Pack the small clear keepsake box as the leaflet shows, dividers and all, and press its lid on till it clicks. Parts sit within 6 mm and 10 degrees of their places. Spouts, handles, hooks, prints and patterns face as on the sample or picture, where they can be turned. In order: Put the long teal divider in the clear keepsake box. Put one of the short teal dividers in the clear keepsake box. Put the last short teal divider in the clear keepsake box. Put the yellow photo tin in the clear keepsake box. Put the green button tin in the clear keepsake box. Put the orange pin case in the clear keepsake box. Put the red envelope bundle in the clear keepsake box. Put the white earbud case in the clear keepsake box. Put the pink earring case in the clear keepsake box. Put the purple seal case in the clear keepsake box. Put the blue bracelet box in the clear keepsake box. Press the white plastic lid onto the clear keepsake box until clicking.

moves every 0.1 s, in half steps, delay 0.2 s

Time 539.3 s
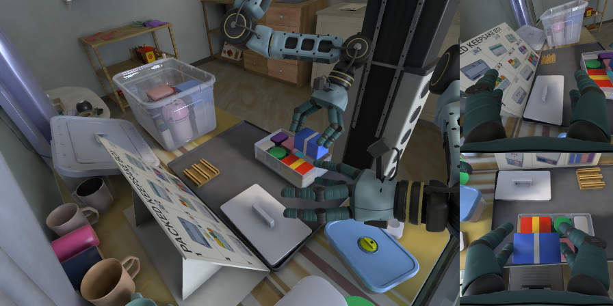C540 R542598379449576460438500579068t519457631i519542632m481545631r481455631e503543434 L527585323419528552559528576112t519566631i519434631m481434631r481566631e607557361

R500500502
Rm500481500r500518500
hold
Rm500480500r500519500
Rm500480499r500520499
hold
R500502502t500496500i500505500m500484500r500516500
R500508502502502500500
R500514502
R502516500m500485500r500515500
R504516500m500485499
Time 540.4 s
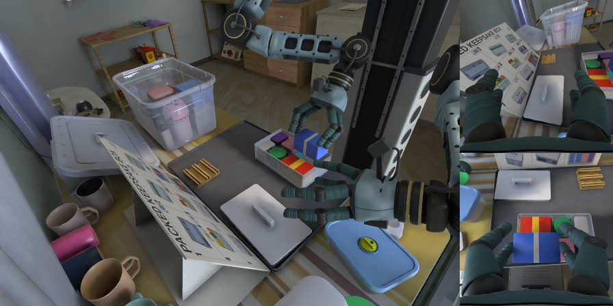C540 R542599379449576461439500579075t519454631i519546632m481545632r481455631e503543434 L527585323419528552559528576112t519566631i519434631m481434631r481566631e607557361

R508516500
R508520502m500486499
R506528502
R504532502r500514500
R502530502m500487499
